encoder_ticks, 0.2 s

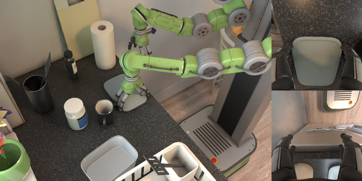R joints 28 -37 91 60 118 150 0, 389 -365 26, 0 0 -100, 0 100 0, 126, tips 18 -74 147, 18 74 147, -18 74 147, -18 -74 147. L joints -35 51 15 33 138 122 -7, 579 -151 12, 0 0 -100, 100 1 0, 126, tips 19 72 146, 18 -71 146, -18 -78 143, -18 78 143. Torso joints 707. Camera 1007 531 1056, -35 -53 -77, -83 55 0
2371,1625,3084,2729,3391,3758,2043,126,18,-74,147,18,74,147,-18,74,147,-18,-74,147,1651,2627,2224,2420,3615,3442,1967,126,19,72,146,18,-71,146,-18,-78,143,-18,78,143,707

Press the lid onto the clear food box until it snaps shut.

2371,1626,3084,2727,3390,3758,2043,126,18,-74,147,18,74,147,-18,74,147,-18,-74,147,1653,2630,2218,2417,3619,3438,1968,112,19,55,149,18,-42,150,-18,-43,150,-18,40,151,706
